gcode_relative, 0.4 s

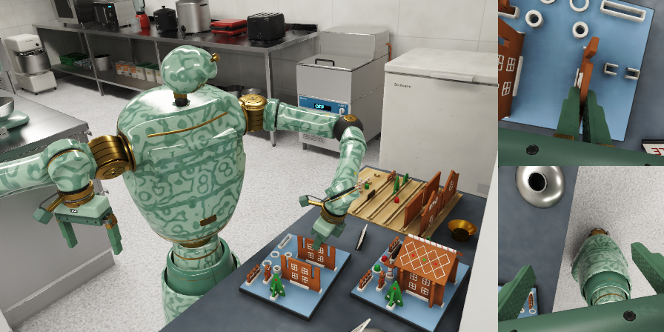R 360 -361 322, 0 0 -100, -76 -65 0, 110. L 452 205 95, -32 -14 -94, -39 92 -1, 6. Base. Camera 1183 -416 871, -77 44 -47, 53 84 -9

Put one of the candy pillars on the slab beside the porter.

T2 G91 G1 X-0.1 Y0.1 Z0.3 A0.0 B0.1 C0.0 S17.0
